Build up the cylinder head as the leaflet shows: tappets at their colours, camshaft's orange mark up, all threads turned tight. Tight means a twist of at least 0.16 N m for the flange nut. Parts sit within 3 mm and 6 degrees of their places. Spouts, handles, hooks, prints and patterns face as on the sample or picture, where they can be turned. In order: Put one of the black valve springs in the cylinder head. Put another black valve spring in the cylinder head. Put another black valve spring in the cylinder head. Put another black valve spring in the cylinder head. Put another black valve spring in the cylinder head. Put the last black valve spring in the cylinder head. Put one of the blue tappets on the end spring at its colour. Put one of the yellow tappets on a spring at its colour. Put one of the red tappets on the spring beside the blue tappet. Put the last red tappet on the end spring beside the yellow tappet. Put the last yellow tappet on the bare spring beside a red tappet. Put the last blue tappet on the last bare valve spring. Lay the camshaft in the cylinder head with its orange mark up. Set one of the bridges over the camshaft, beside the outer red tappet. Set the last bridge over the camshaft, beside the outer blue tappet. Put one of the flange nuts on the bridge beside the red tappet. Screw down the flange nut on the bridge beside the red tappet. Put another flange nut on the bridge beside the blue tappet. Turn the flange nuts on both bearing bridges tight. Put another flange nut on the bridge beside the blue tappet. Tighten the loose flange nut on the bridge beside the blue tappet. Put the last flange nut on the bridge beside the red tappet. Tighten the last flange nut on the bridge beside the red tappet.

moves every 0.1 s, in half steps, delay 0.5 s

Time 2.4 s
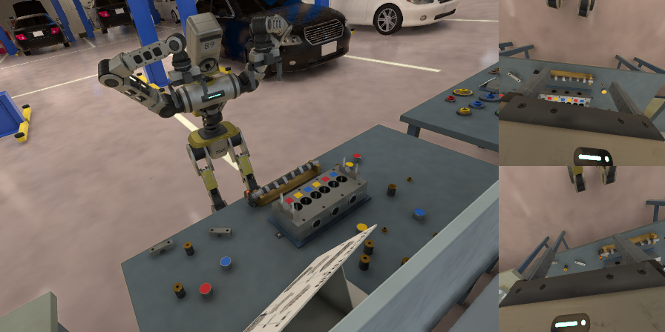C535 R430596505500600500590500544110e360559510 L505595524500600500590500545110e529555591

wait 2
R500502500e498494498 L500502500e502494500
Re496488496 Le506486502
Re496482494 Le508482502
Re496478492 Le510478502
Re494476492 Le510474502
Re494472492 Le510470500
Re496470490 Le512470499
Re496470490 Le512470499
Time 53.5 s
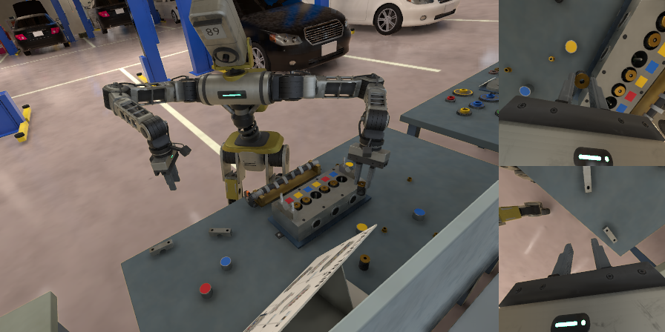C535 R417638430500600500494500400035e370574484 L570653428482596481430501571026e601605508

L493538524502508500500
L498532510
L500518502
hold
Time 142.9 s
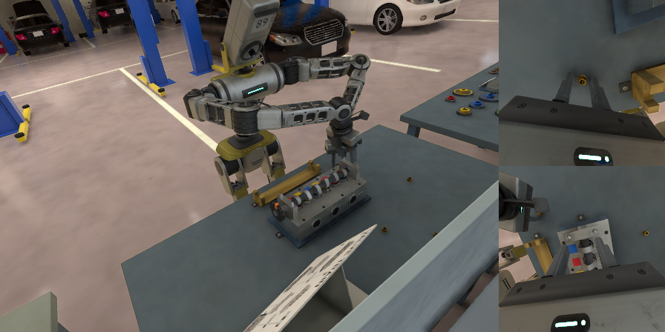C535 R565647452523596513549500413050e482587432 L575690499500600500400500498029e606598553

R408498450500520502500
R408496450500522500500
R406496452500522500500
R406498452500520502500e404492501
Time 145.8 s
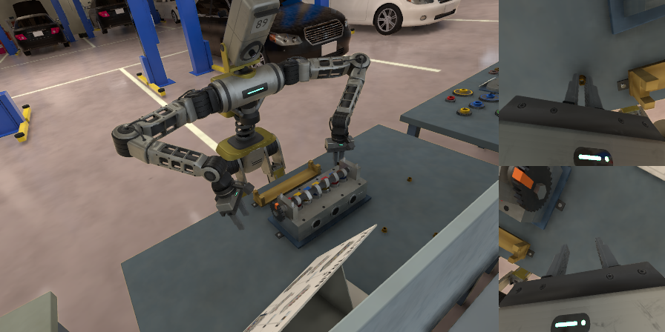C535 R473663403525597494478500403050e394591432 L574685499500600500400500498012e606595554

L430472423e473486393
L430472423e465482398
L430472421e457484402
R500502500 L432474423
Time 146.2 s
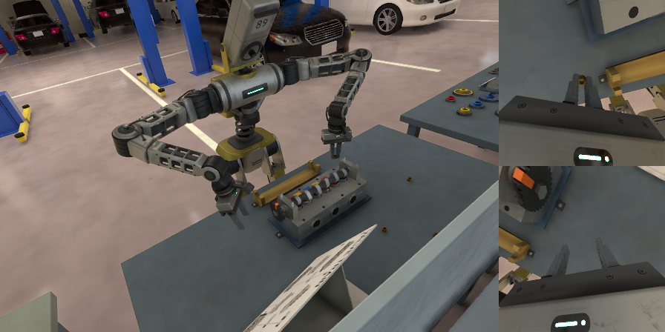C535 R473663403525597494478500403050e394591432 L566670489500600500400500498012e605590542

L432474425500498500500
L432472423
L430472423
L430472423
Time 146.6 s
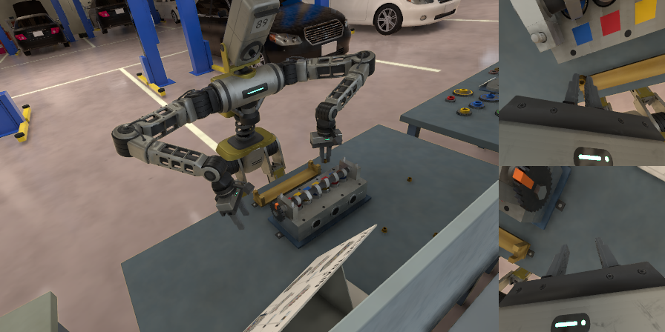C535 R473663403525597494478500403050e394591432 L549663470500600500400500497012e598587519

L432472423498498500500
L432472423
L432472423
L432472423
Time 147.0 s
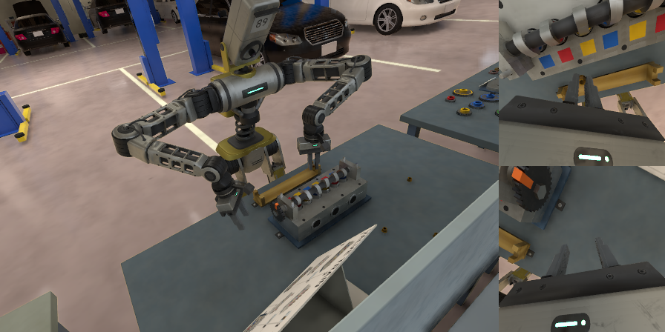C535 R473663403525597494478500403050e394591432 L534657453500600501400500496012e585586501

L436474427
L443478437
L460484454498498500500
L477490471
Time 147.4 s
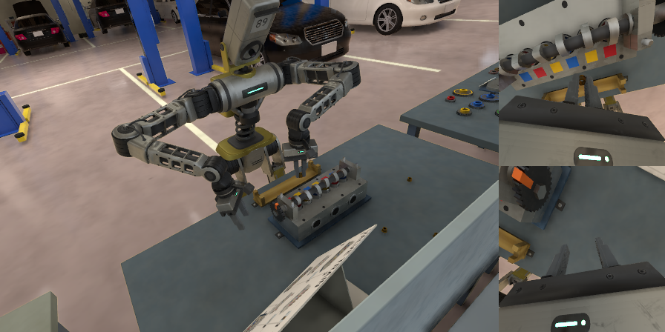C535 R473663403525597494478500403050e394591432 L521651438500600500400500496012e568585488

L491494486
L498498496
hold
hold
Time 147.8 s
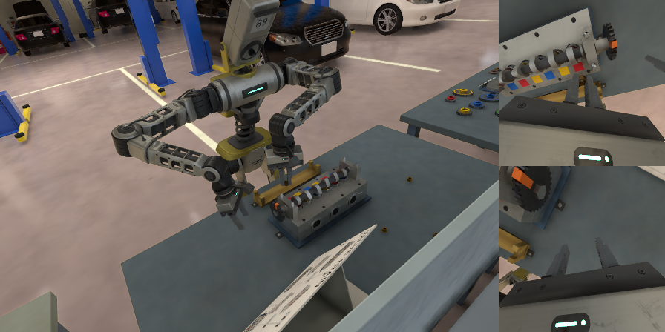C535 R473663403525597494478500403050e394591432 L508646424500600500400500496012e550585480

hold
L500508498
L500516498
L500522500
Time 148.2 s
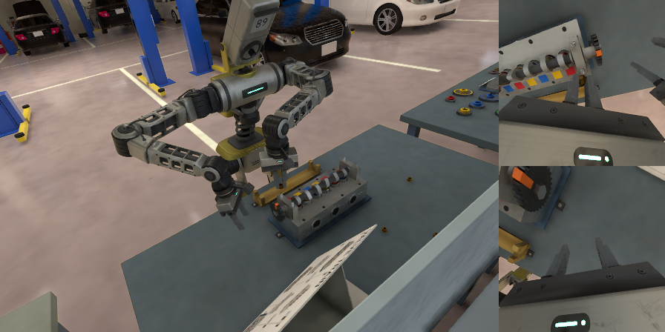C535 R473663403525597494478500403050e394591432 L506645421500600500400500495012e548585479

L500526500
L500526500
L500522500
L500518500
L500516498
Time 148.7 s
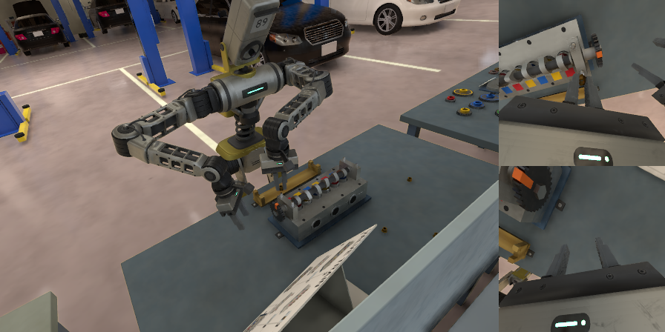C535 R473663403525597494478500403050e394591432 L506648421500600500400500495012e548587479

L500508498
hold
hold
L500500498
